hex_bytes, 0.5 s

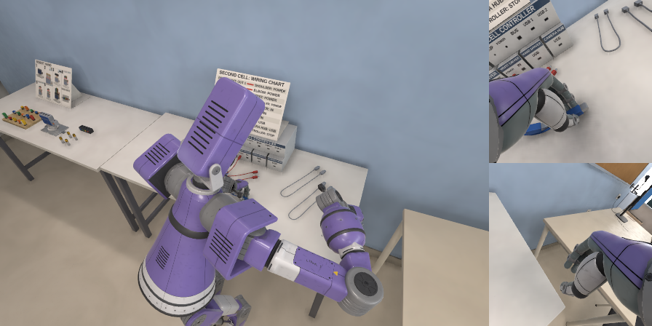R 361 921 615, 1 100 9, 100 -2 9, 25, tips 15 27 124, 24 67 125, 7 66 125, -10 41 66. L -36 1090 886, 10 99 -4, -50 2 -87, 10, tips 15 -35 124, 23 -60 125, 6 -59 125, -10 -42 56. Base. Camera 1113, -2 69 72, 100 3 0

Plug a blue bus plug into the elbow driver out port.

800800800800800800BB780080080080080080080080080080080080067B6F35938767FA3B7FFF800800800800800800800800800800800800800800800
